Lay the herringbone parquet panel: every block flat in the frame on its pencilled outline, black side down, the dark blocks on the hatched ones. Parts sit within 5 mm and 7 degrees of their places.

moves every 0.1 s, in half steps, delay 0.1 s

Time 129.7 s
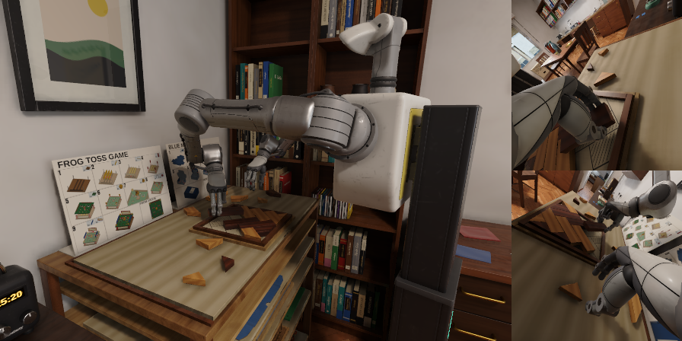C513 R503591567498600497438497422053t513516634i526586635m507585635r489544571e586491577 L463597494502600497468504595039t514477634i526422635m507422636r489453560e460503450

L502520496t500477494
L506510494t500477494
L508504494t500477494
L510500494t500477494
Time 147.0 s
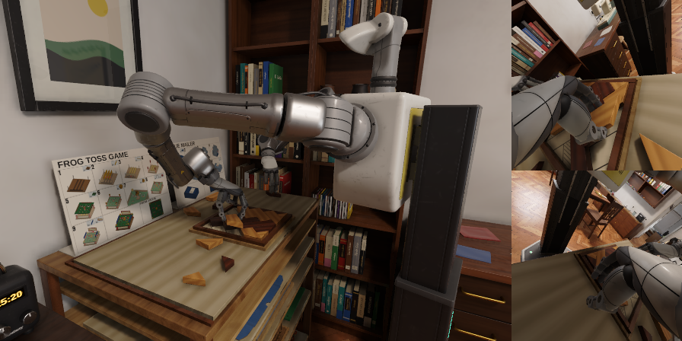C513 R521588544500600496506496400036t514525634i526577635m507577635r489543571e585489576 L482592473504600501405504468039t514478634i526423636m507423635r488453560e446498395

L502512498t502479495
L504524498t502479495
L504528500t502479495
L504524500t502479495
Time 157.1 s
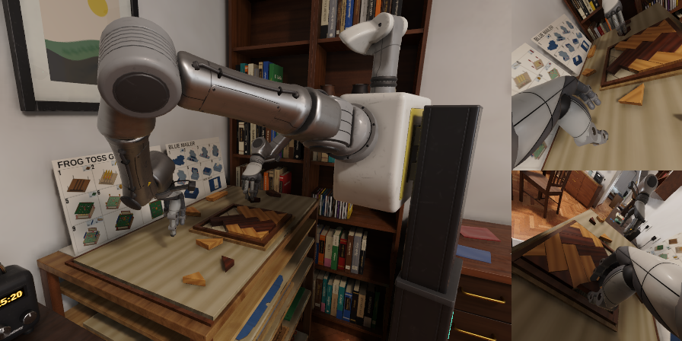C513 R499592528499600497456497410019t516533634i526569635m507568635r489547560e576493573 L443588441500600504507504400055t513484634i525414635m507414636r489456571e463488347

R504500500t499511497
R504512500t499511497
R502524498t499511497
R502528498t499511497
R502524500t499511497
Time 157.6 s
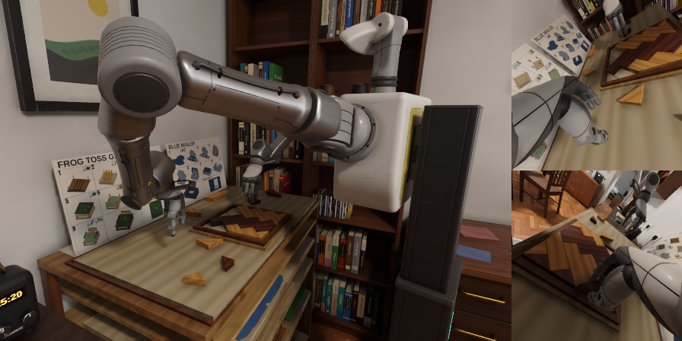C513 R499596528499600497456497410019t516533634i526569635m507568635r489547560e575497573 L443588441500600504507504400055t513484634i525414635m507414636r489456571e463488347

R502514498t499511497m500496499
R500506494t499511497
R500502492t499511497
R500500492t498511497
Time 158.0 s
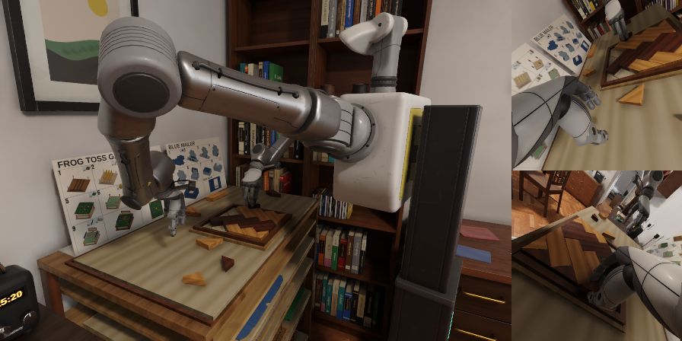C513 R499599527499600497456497410019t516533634i526569635m507568635r489547560e574498573 L443588441500600504507504400055t513484634i525414635m507414636r489456571e463488347

R500500494t498511497
Rt498511497
R502500498t498511497
Rt498511497
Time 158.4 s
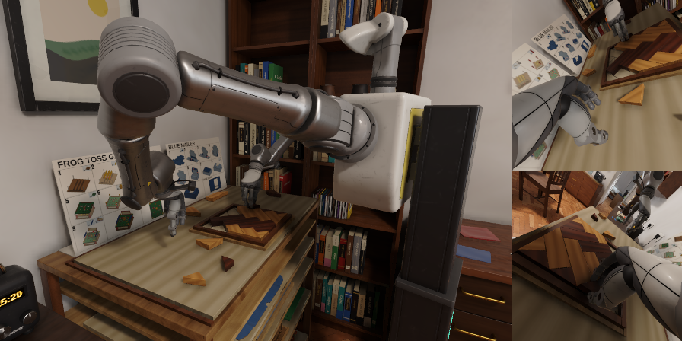C513 R498600526499600497456497410019t516533634i526569635m507568635r489547560e573499573 L443588441500600504507504400055t513484634i525414635m507414636r489456571e463488347

Rt498511497
Rt498511497
Rt498511497
Rt498511497
Rt498511497
Rt498511497
Rt498511497
Rt498511497
Rt498511497
Rt497511497
Rt497511497
Rt497511497
Rt499506498i500497499m500498499
Rt500501500i500500501m500499500
Rt500499500i500501500m500501500
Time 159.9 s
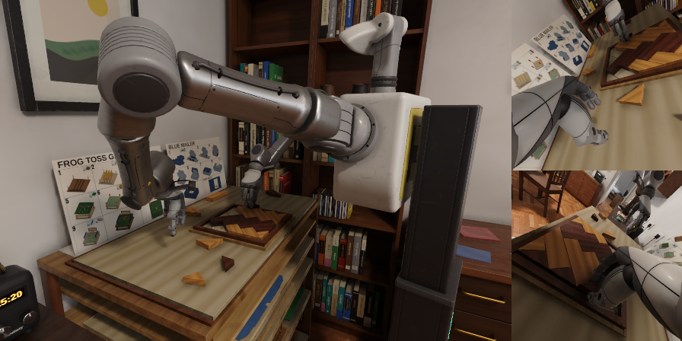C513 R498600526499600497456497410020t516532634i526569635m507568635r489547560e573499572 L443588441500600504507504400055t513484634i525414635m507414636r489456571e463488347

Rm500501500
Rt500499500i500501500m500501500
Rt500499500i500502500m500502500
Rt499495500i500506500m500506500
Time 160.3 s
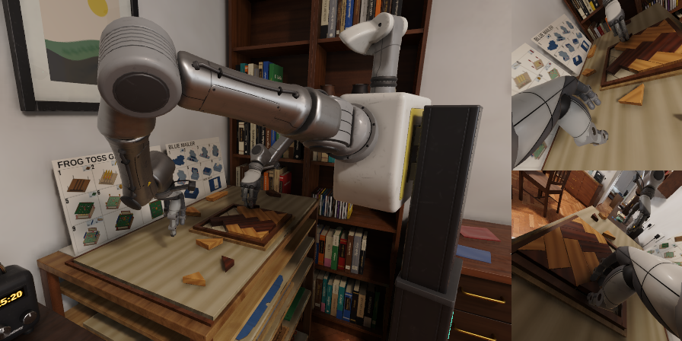C513 R498600526499600497456497410023t515530634i526571635m507570635r489547560e573499572 L443588441500600504507504400055t513484634i525414635m507414636r489456571e463488347

Rt499492500i500509500m500510500r500498505
Rt498489500i500511500m500512500
Rt498490500i500510500m500511500r500499506
Rr500499506
